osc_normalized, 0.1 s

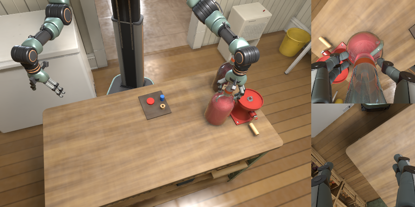R 611 -202 989, 0 0 -100, 0 100 0, 126, tips 0 -75 146, 12 74 147, -12 74 147. L 458 669 1031, 2 1 -100, -24 -97 -1, 60, tips 0 39 145, 12 -38 147, -12 -38 147. Base. Camera 1136 420 1824, -56 -8 -82, -20 98 4

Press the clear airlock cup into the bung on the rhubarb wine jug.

[0.002, 0.002, -0.001, 0.000, 0.000, 0.000, -1.00, 0.000, 0.000, 0.000, 0.000, 0.000, 0.000, 0.000, 0.000, 0.000, 0.000, -0.002, 0.047, 0.000, 0.000, 0.000, 0.04, 0.000, 0.000, 0.000, 0.000, 0.000, 0.000, 0.000, 0.000, 0.000, 0.000, 0.000, 0.000]
